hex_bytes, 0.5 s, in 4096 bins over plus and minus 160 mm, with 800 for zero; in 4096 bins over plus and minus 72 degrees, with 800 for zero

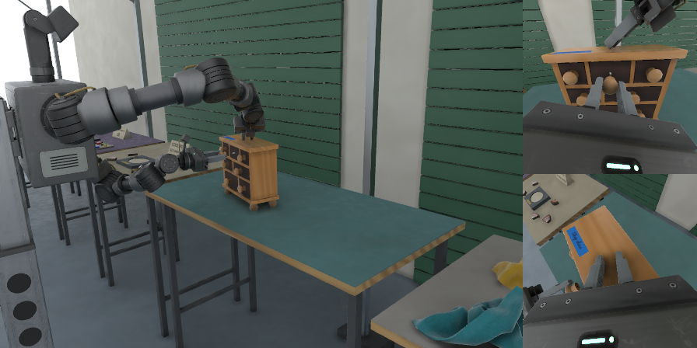R -63 316 1638, -11 63 77, 99 0 15, 22. L -167 377 1592, 88 0 48, 46 26 -85, 25. Base. Camera 574, -1 27 96, 100 3 0

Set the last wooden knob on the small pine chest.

800800800800800800CD680A804870800800800FFF800800800
